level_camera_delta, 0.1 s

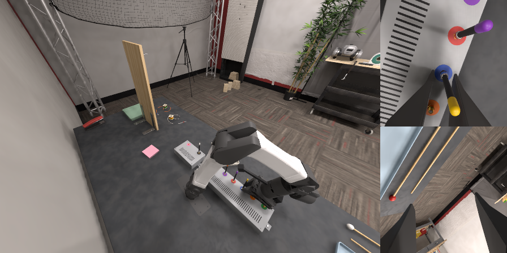R 600 479 -34, 59 67 45, -15 -46 87, 75. L 245 591 281, -25 94 22, 64 -1 77, 24. Camera 656, 0 64 77, 100 0 0

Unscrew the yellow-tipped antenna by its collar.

R500500500500500500500 L498500500500544501499
